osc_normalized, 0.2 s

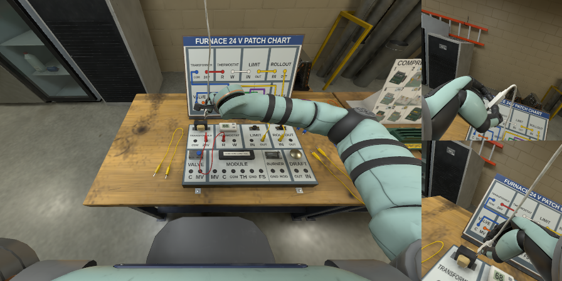R 536 4 193, 17 36 -92, 98 -7 16, 4, tips 13 30 104, 21 47 105, 4 44 105. L 509 48 588, 44 -76 -48, -87 -50 0, 3, tips 15 -27 91, 15 -47 92, 5 -38 52. Base. Head 0 49. Camera 126 -12 571, 58 1 -81, 0 -100 -1

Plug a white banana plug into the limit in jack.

[-0.015, 0.031, 0.008, -0.005, -0.004, 0.000, 1.00, 0.000, 0.000, 0.000, -0.002, -0.012, -0.005, 0.000, 0.000, 0.000, -0.021, 0.043, 0.006, -0.008, -0.004, 0.000, 1.00, 0.000, 0.000, 0.000, 0.000, 0.000, 0.000, 0.000, 0.000, 0.000, -0.003, 0.006, 0.000, 0.000, 0.000]
